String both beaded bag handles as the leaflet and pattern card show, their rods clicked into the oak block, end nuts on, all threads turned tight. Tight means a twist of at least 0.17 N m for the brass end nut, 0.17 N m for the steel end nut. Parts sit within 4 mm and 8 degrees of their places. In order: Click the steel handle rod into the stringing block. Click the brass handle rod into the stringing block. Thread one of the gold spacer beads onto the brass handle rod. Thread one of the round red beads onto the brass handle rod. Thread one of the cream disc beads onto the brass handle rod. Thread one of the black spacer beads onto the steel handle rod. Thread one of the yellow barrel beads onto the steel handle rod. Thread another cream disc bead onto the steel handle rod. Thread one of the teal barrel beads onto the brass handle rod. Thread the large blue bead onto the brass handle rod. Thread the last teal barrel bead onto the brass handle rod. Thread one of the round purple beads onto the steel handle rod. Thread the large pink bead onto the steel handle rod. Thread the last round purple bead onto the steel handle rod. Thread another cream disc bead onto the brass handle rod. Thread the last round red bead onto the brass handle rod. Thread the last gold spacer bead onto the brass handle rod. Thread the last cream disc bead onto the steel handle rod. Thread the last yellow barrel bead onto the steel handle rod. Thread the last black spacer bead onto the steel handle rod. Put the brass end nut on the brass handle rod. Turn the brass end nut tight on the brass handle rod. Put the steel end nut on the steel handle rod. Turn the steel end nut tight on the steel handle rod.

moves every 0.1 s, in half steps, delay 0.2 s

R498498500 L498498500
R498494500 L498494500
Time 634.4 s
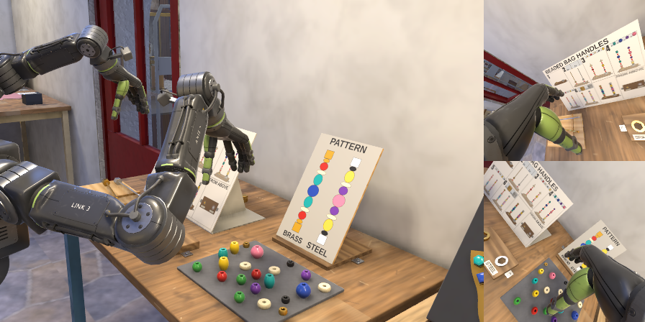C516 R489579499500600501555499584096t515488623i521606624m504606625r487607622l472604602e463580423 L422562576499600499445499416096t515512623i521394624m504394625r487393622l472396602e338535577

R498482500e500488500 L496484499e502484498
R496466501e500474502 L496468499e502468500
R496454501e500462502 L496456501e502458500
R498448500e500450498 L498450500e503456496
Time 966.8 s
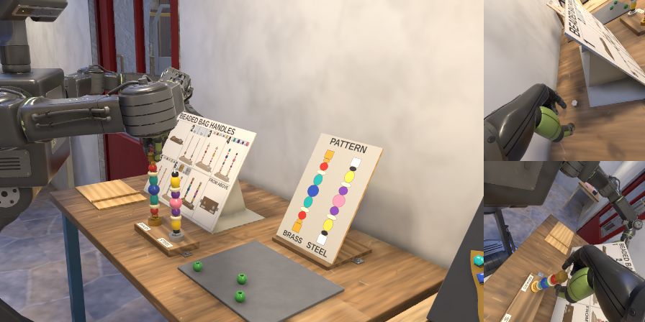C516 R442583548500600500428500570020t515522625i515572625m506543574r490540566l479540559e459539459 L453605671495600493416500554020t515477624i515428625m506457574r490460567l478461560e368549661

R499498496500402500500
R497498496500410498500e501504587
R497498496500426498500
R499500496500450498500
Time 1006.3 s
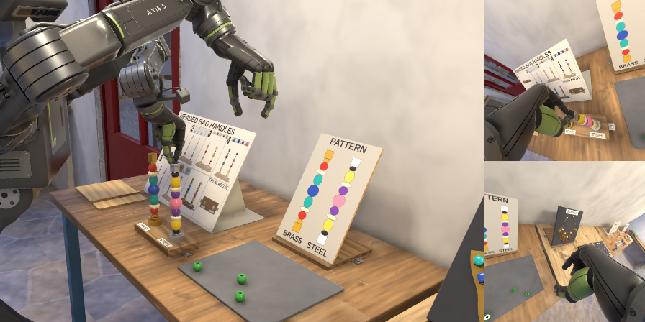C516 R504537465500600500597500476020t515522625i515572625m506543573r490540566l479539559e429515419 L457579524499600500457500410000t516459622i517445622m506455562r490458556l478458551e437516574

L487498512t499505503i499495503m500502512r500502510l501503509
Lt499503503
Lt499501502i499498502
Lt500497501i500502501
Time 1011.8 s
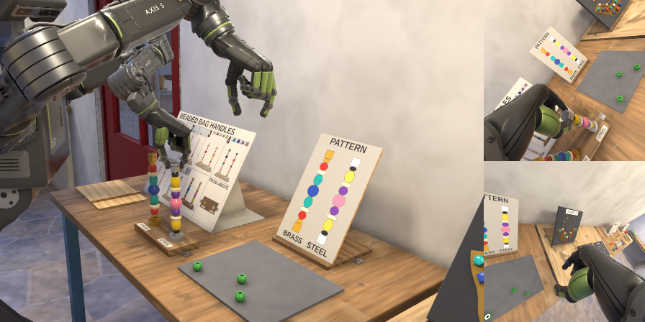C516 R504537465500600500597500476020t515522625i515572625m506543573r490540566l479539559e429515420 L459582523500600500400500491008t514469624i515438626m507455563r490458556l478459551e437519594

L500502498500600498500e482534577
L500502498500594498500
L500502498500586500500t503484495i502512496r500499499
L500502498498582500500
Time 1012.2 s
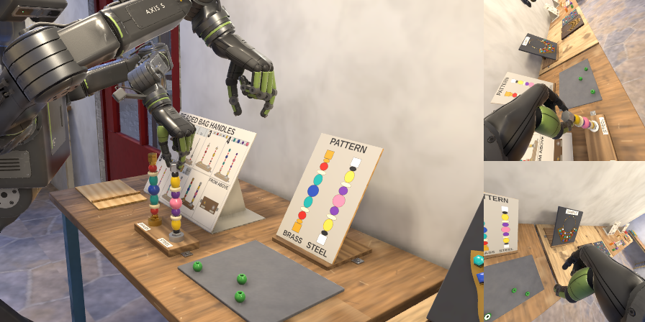C516 R504537465500600500597500476020t515522625i515572625m506543573r490540566l479539559e429515419 L459582523500600501422499563008t515471625i515439625m507455563r490458556l478459551e434526613

L500502498498582500500
L500502498500582500500e514560496
L498502498500584500500
L498502498500590500500
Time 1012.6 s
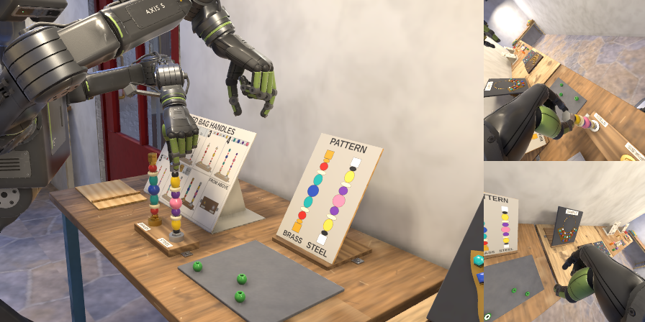C516 R504537465500600500597500476020t515522625i515572625m506543573r490540566l479539559e429515419 L459582523500600501474499596009t517472625i516440625m507455563r490457556l478459551e433534619

L498502498500596500500t499483495
L498502498500602500500
L498502498500606500500
Re500498502 L498502498500606500500e523500402
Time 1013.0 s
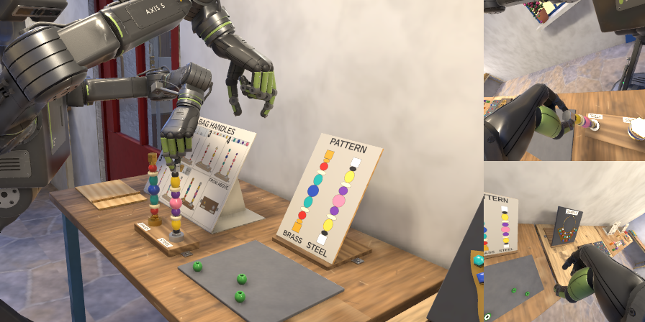C516 R504537465500600500597500475020t515522625i515572625m506543573r490540566l479539559e429515419 L459582523501600501542499591009t518471624i516440625m507455563r490457556l478459551e438545611

L498502498500598502500t497484495
L498502498502580502500e506472425
L498500498500556500500e501460449
L498500498500528498500
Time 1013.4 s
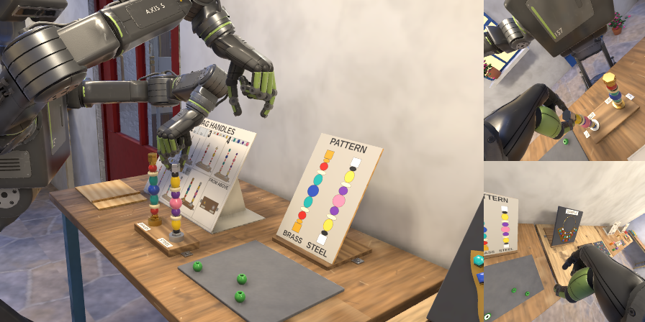C516 R504537465500600500597500476020t515522625i515572625m506543573r490540566l479539559e429515419 L459583523500600500592500538008t518471624i516439625m507455563r490457556l478459551e443547591

Lt495484496i502513496
hold
hold
L497500496t498492498i501508498
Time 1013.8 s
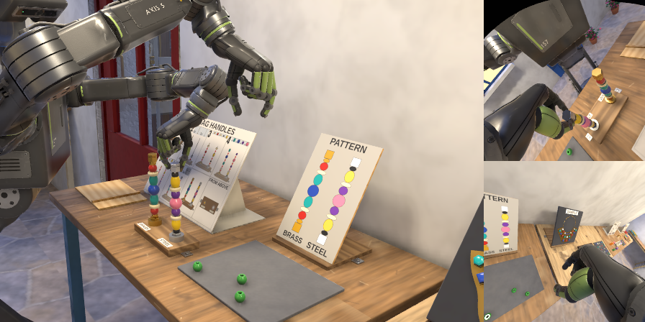C516 R504537465500600500597500476020t515522625i515572625m506543573r490540566l479539559e429515419 L459582523500600500598500521008t517470625i516439625m507455563r490457556l478459551e444541585

L497500496500496500500t500499500i500501500e500488498
L497500496500474500500t501502500i500498500e497480521
L498498498498450500500t500504500i500496500
L498498502498426500500t499507499i500491499m500500502r500501502l500501501
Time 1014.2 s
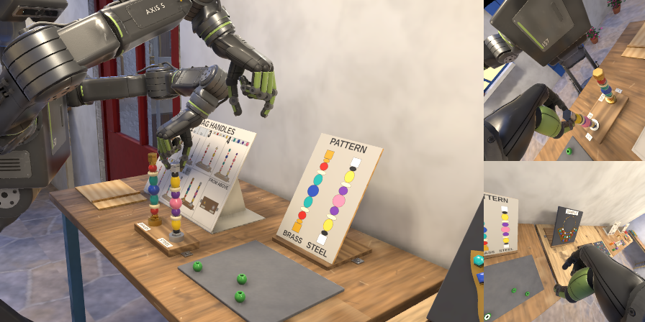C516 R504537465500600500597500476020t515522625i515572625m506543573r490540566l479539559e429515419 L459582522500600500597500524010t518471625i515438626m507455563r490457556l478459551e443540585

L499498504498408500500t498507499r500501504l500501503
L499496504498400498500t498504500m500502507r500502507
L499496504498398498500t498500500m500502508l501501505
L498496502498400500500m499500507r500500502e467462573
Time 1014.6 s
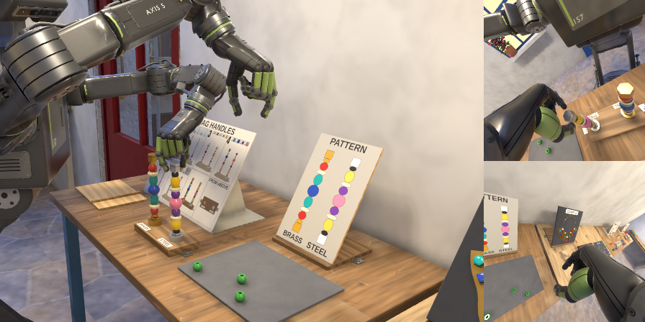C516 R504537465500600500597500476020t515522625i515572625m506543573r490540566l479539559e429515419 L459583522500600501566499575021t517479624i516429625m507456565r490458559l478460553e441539599

L500498502496400501500r500500502l500500503
L500496502496410499500m500499502r500500502l500500502e465430537
L498496502498420498500i499500501
L498498502500426500500m500500501r500500502l501500501
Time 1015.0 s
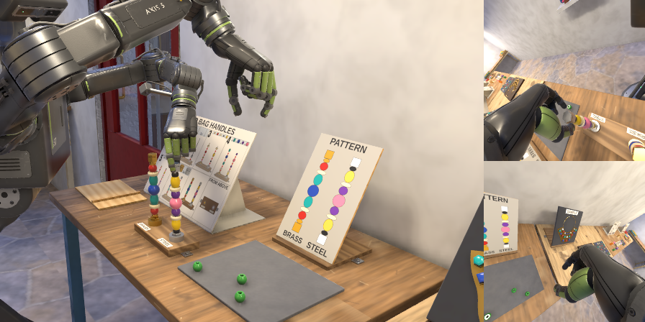C516 R504537465500600500597500475020t515522625i515572625m506543573r490540566l479539559e429515419 L459583522500600500489500599021t515478624i516428625m506456573r490459564l478460558e433527617

L496498503498430500500l501500501
L498498502498434500500
L498498502500430500500e496464468
L496498503500422500500e518506471
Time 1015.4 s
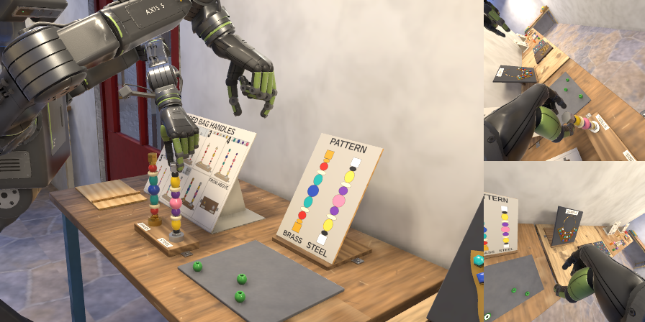C516 R504537465500600500597500476020t515522625i515572625m506543573r490540566l479539559e429515419 L459583522500600500445500583021t515478624i515428626m506456574r490459565l479461559e428514615

L498498502498414500500e523510459
L500498502498406500500
L498498502500402500500
L496496501500398500500e507474400
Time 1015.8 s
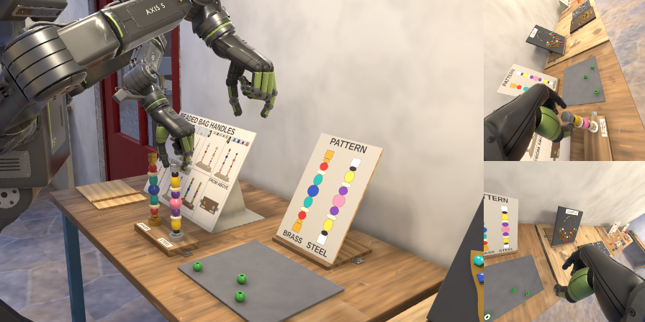C516 R504537465500600500597500476020t515522625i515572625m506543573r490540566l479539559e429515419 L460583523499600499404500528021t515478624i515428626m506456574r490459566l479461559e430510603

L496498503500398500500
L497498504500400500500e528534420
L495500505500398500500e544578436
L495502505500398502500
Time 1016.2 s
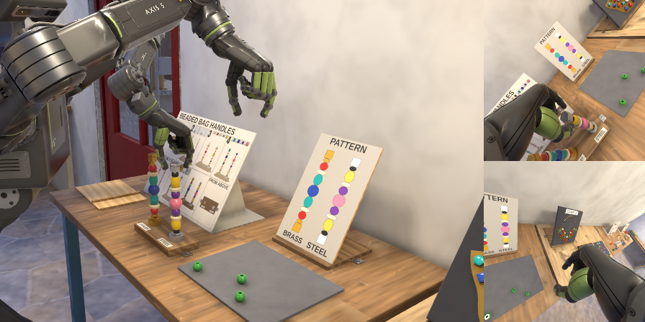C516 R504537465500600500597500475020t515522625i515572625m506543573r490540566l479539559e429515419 L460582523501600499407500462021t515478624i515428626m506456574r490459566l479461559e431506588

L494500503501400504500
L494498501500416502500
L492498501500438500500
L494498503500464500500
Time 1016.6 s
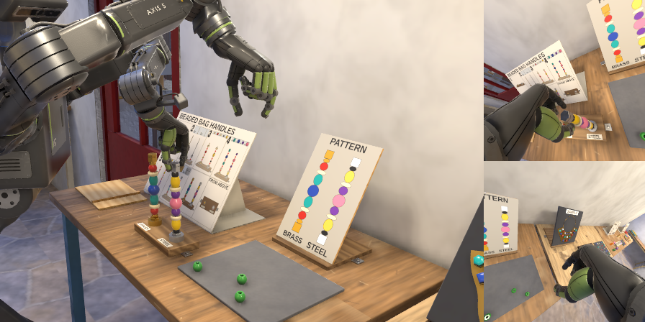C516 R504537465500600500597500476020t515522625i515572625m506543573r490540566l479539559e429515420 L460582523500600500458500409021t515478624i515428626m506456574r490459566l479461559e437518575

hold
hold
hold
Lt499495500i500507499
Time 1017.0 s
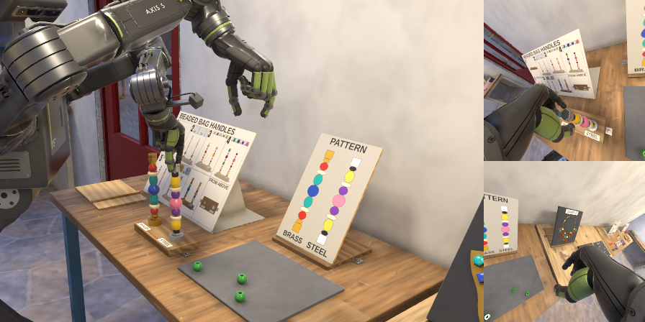C516 R504537465500600500597500476020t515522625i515572625m506543573r490540566l479539559e429515420 L459582523501600500479500402021t515478624i515428626m506456574r490459566l479461559e438520570

hold
Li500506500
Lt500496500i500504500
Lt500496500i500502500
Lt500496500i500499500
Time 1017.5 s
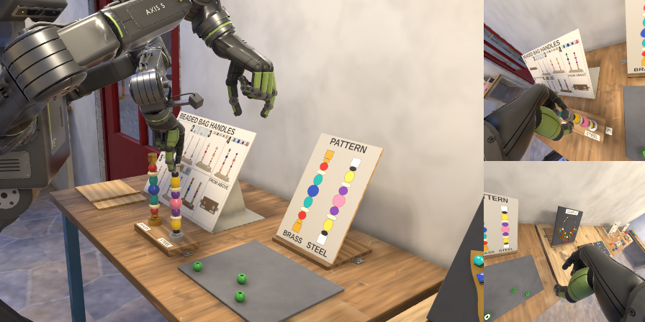C516 R504537465500600500597500476020t515522625i515572625m506543573r490540566l479539559e429515420 L459583523500600500479500402014t515473624i515434625m506456574r490459566l479461559e438520570

Lt500496500i500499500
Lt500496500
Lt501500500i500502500
Lt501495498i501507498m500500499
Lt501490497i502512497m500500497r500500497l500500498
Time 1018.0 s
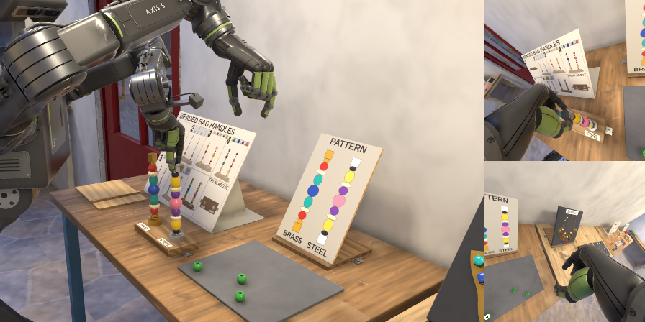C516 R504537465500600500597500475020t515522625i515572625m506543573r490540566l479539559e429515420 L459583523500600500479500402008t515468624i515435625m506456574r490459566l479461559e438520570

Lt501486496i502515496
L498498502500504500500m500500497r500500497l500500497
L498498500500526500500t501486496m500500497r500500497
L498498500500552500500m500500497l501499498
L498498502500576500500m500500497r500500497l501499498
L500498502500592500500
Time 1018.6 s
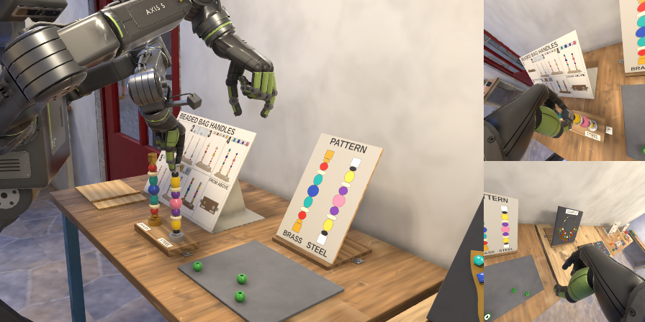C516 R504537465500600500597500476020t515522625i515572625m506543573r490540566l479539559e429515420 L459583523500600500465500406006t515467624i515436625m506456570r490459561l479460556e438519573

L500498502500598500500m500500497r500500497l500500498
L500498502500600500500
L500498502500600500500t502487496m500500497r499499498l500500498e502524589
L502498500500600498500
